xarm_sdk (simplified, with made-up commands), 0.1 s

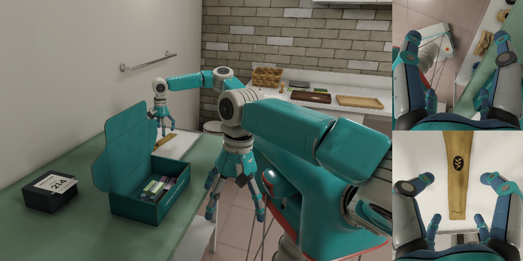R 404 -602 70, 0 0 -100, 7 -100 0, 92, tips 0 -53 123, 52 0 123, 0 52 123, -52 0 123. L 350 170 225, 1 0 -100, 87 50 1, 126, tips 0 73 123, 73 0 123, 0 -73 123, -73 0 123. Base. Camera 557 637 605, -23 -89 -40, -97 25 2
right.set_servo_cartesian([404.1, -602.5, 70.4, 179.8, 0.2, 4.1])
right.set_gripper_position(622)
right.move_thumb(0.0, -53.2, 123.3)
right.move_index(52.0, 0.0, 123.3)
right.move_middle(0.0, 52.5, 123.3)
right.move_ring(-52.0, 0.0, 123.2)
left.set_servo_cartesian([350.5, 170.0, 225.2, 179.4, 0.3, 119.7])
left.set_gripper_position(850)
left.move_thumb(0.0, 72.7, 123.1)
left.move_index(72.8, 0.0, 123.1)
left.move_middle(0.0, -72.8, 123.1)
left.move_ring(-72.8, 0.0, 123.1)
base.move(0.0, 0.0, 0.0)

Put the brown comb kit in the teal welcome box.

right.set_servo_cartesian([404.8, -602.5, 55.0, 179.8, 0.1, 4.1])
right.set_gripper_position(608)
right.move_thumb(0.0, -54.2, 123.3)
right.move_index(50.0, 0.0, 123.3)
right.move_middle(0.0, 50.5, 123.3)
right.move_ring(-50.1, 0.0, 123.2)
left.set_servo_cartesian([350.4, 170.0, 225.2, 179.4, 0.3, 119.7])
base.move(-0.2, 0.0, 0.0)
